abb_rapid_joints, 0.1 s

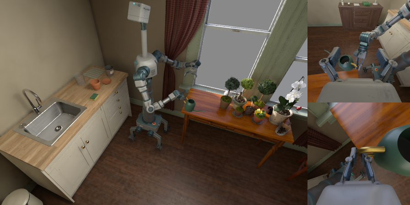R joints 22 18 -39 109 -136 71 -6, 454 24 181, 29 63 -72, 82 -55 -16, 12. L joints 48 33 -29 99 -66 80 -49, 470 65 450, -15 -94 -32, -99 15 1, 96. Torso joints 455. Base. Camera 685 -1473 1515, -28 67 -69, 93 37 -1
T_ROB_R: MoveAbsJ [21.9,18.1,-38.6,108.7,-136.2,70.8,-6.4], vmax, fine, tool0;
T_ROB_R: g_MoveTo 12.4;
T_ROB_L: MoveAbsJ [48.1,32.8,-29.1,98.5,-66.1,79.8,-49.0], vmax, fine, tool0;
T_ROB_L: g_MoveTo 96.0;
Set_torso [455.4];
Set_base [0.0,0.0,0.0];

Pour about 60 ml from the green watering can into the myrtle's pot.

T_ROB_R: MoveAbsJ [19.9,23.4,-36.2,113.6,-133.3,71.1,-7.3], vmax, fine, tool0;
T_ROB_R: g_MoveTo 0.2;
T_ROB_L: MoveAbsJ [48.1,32.9,-29.0,98.6,-66.1,79.8,-49.1], vmax, fine, tool0;
Set_base [0.0,-0.1,0.0];
